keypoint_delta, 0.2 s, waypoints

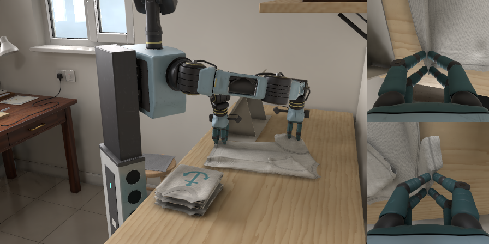R 459 590 1444, 3 99 10, 33 -10 94, 0, tips 19 -1 130, 19 15 130, -19 7 132, -19 -8 132. L 154 625 1497, 4 99 15, -32 16 -93, 0, tips 19 6 131, 19 -10 132, -19 -7 132, -19 9 132. Base. Camera 1483, -1 34 94, 100 2 0

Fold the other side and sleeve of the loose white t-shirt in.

R488487464504499511504497510t500522485i500465477m500461469r500538471 L494496483505498513504496512t500473482i500540471m500539469r500463473 B500500500
